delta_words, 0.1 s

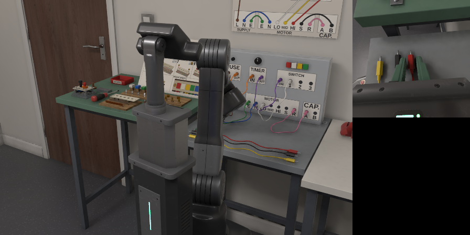R 94 653 1459, -60 71 36, 51 0 86, 21. Base. Camera 671, -1 38 92, 100 2 0

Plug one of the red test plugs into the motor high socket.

R right 0 tipaway 0 close 21 B500500500
